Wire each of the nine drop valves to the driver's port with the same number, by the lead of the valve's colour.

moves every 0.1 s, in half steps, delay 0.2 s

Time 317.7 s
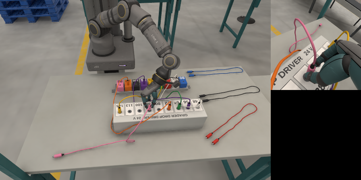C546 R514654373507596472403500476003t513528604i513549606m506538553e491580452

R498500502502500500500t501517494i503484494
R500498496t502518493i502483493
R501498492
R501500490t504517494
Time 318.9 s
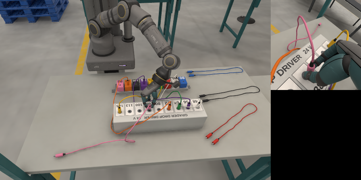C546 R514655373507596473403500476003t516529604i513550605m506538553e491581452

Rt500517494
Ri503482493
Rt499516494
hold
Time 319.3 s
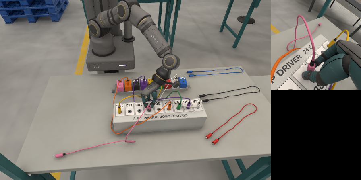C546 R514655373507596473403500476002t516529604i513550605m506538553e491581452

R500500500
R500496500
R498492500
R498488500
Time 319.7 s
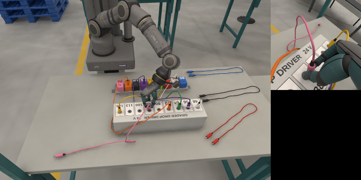C546 R514655373507596473403500476002t515529604i513550605m506538553e491581452

Rt499514495i503484494
Rt498509497i502489496
Rt498507498i502491497
Ri501491497
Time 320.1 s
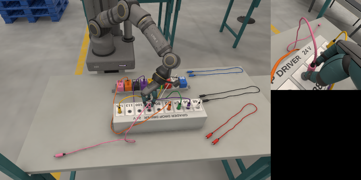C546 R514653373507596473403500476002t514529604i513550606m506538553e491580452

hold
hold
hold
hold
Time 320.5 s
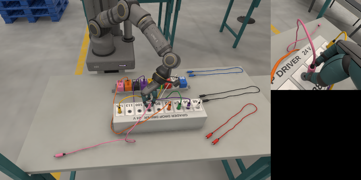C546 R514653373507596473403500476003t512528604i513550605m506538553e491580452

R499500490
R499500482
R501504482
R501506488
R500508496
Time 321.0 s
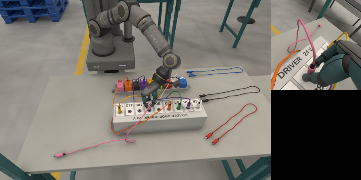C546 R514653371507596473403500476003t511528604i513550605m506538553e491582451

R498506498
hold
hold
hold
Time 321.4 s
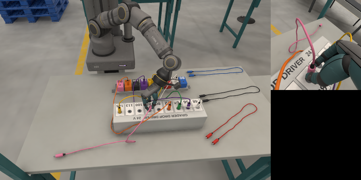C546 R514654370507596473403500476003t512528604i513550605m506538553e491583450

hold
hold
R498504502
R498504504
R498504506
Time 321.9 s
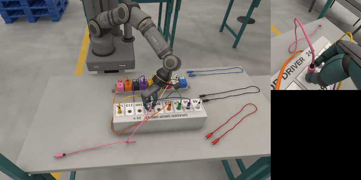C546 R514655370507596473403500476003t512528604i513550605m506538553e491583450

R495504510t502511497i502490497
R495502514t502512496i502489496
R495502518t502514495i502487495
R495502516t501515494i502485494
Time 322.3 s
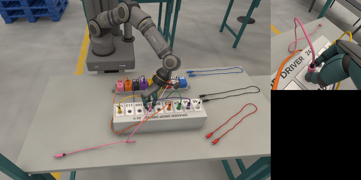C546 R514655371507596473403500476003t513528604i514550606m506538553e491582451

R495504514t501516494i503483494
Rt501517494i503482493
R498502504
R500502498
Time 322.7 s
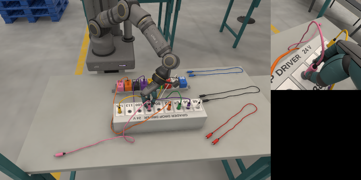C546 R513655373507596473403500476002t513529604i515549606m506538553e491580452

R500502494
R503502492
R501504492
R500506496
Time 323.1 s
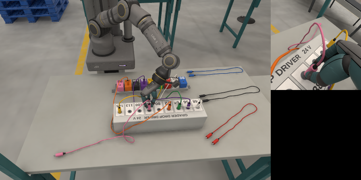C546 R514655373507596473403500476002t513529604i513549606m506538553e491580452

R498508498
R498510502
R498512502
hold
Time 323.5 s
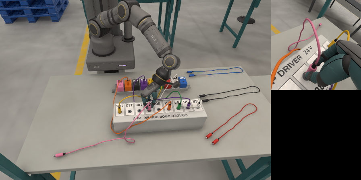C546 R514655372507596473403500476002t513529604i513549606m506538553e491581452

hold
hold
hold
R500512502t500520492i503479491
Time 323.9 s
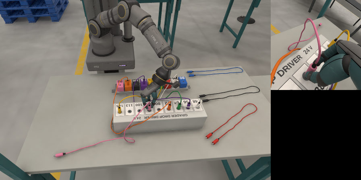C546 R514655372507596472403500476002t513529604i514549606m506538553e491581452

R500516502t501527487i505473486
R500518502i504472485
R500518502t503528487
R500520502i504472485
R500522502
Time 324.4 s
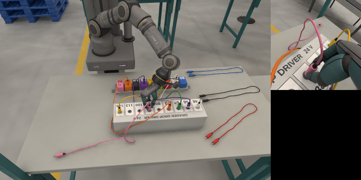C546 R514656372507596472403500476001t512530604i515549606m506538553e492581452

R500524500
R500524500
R500524500
hold
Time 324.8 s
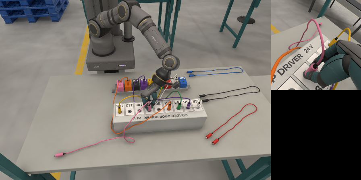C546 R514656372507596472403500476001t512530604i514549606m506538553e492582451

hold
hold
hold
R498508500t502515495i502485494
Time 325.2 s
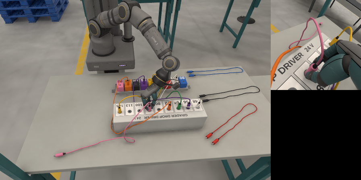C546 R514657372507596472403500476001t512530604i514549606m506538553e492582451

R498502500t500501500i500499500
R498500500t500499500i500501500
R498498500t499499500i499501500
R496482504t500498499i500501499
R492460505t500501500i500499500
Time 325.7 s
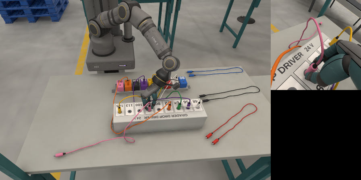C546 R514657373507596473403500476004t512528604i514551606m506538553e492582451

R480426505504494500500t500495500i500505500m500500501
R468400500510486503500t500494500i499507499m500499504
R453388489516476505500t501493500i499506499m500500505
R441392480521466510500t501497500i499503500m500500505
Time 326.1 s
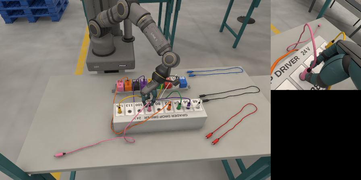C546 R513651373507596474403500475008t512525604i514554606m506538553e490579453

R430404469523460512500m499500505
R420416462525458514500
R411430454525458514500m500499503
R405442449525458516500
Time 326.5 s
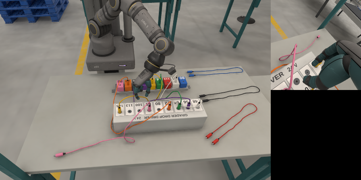C546 R503633370506599487410499456015t513521604i513559606m505537560e481569454

R399456447525458518500
R395468447523456518500
R393478446521456519500
R392486444519456519500
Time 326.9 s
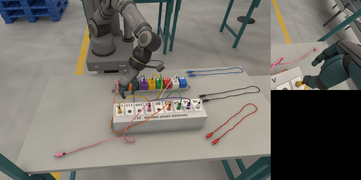C546 R490626364499600500421499439014t513521604i513558606m506536562e475567452

R392492444518458523500
R394498445516458523500
R393506446516458525500
R393512446514456525500
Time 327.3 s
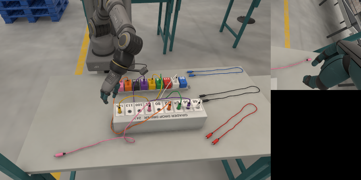C546 R471624355486598510439499421014t513521604i513558606m506536562e468568447

R395522449512456527500
R399534451512456527500
R405548453510458527500
R409560456508458527500
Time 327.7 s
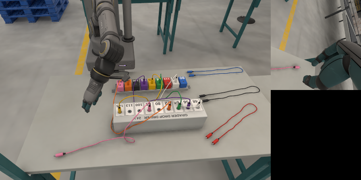C546 R454626347470595512459499409014t513521604i513558606m506536562e463570443

R419574460506458526500
R426584465504456528500
R436594471504456528500
R444602474502456530500e496530474
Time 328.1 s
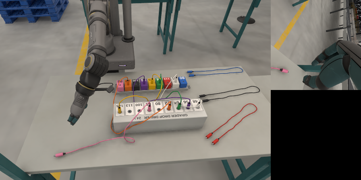C546 R441636340454589508481498402014t513521604i513558606m506536562e460573438

R447608478500458530500
R453612481498458528500
R457616483496458528500
R463614487496460526500
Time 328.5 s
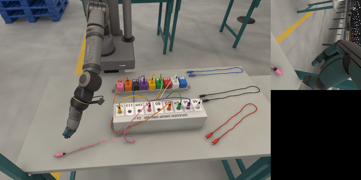C546 R432652336440580496504498400014t513521604i513558606m506536562e460579434

R473602490496466522500
R480582495497476514500
R490550495
hold
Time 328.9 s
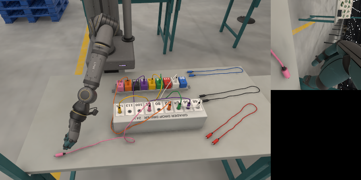C546 R426669334433572483523498403014t513521604i513558606m506536562e472593430

hold
hold
hold
hold
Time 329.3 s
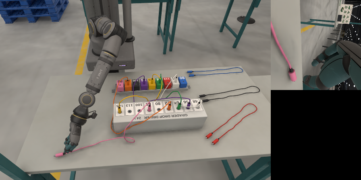C546 R426672333432571481525498403014t513521604i513558606m506536562e476599430

R488514497500500502500i500498499
R478530492500502502500t500505499i500493498
R469544490t500501500i500497500
R465548490500502502500t500502500i500498500
R465548490t501508498i501493498m500500498
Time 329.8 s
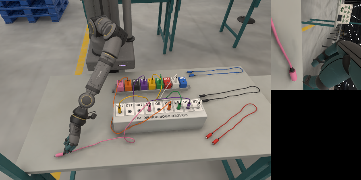C546 R424674333432570481525498403010t513523604i513555604m506536562e476603429

R469546490t500499500i499500500m500500501
R476540492t500505499i500495499m500500499
R486530497t499497501i499504501m500500501
R494520498t500503500i501498500
